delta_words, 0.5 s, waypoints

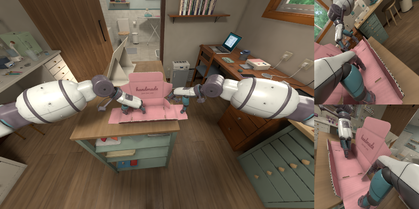R 114 480 453, -20 98 -1, -73 -15 66, 58, tips 21 4 153, 21 111 154, 8 54 93. L -136 499 416, -5 98 21, -100 -3 -9, 58, tips 21 -4 153, 21 -111 155, 9 -55 93. Base. Head -6 46. Camera 524, 0 72 70, 100 0 0

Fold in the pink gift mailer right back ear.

R left 58 down 3 away 2 tipaway 0 close 1t500500500i501501500m500500500 L down 9 tipnear 1 tipleft 2 open 3t500500500i502493498m500500499 B500500500 E499500
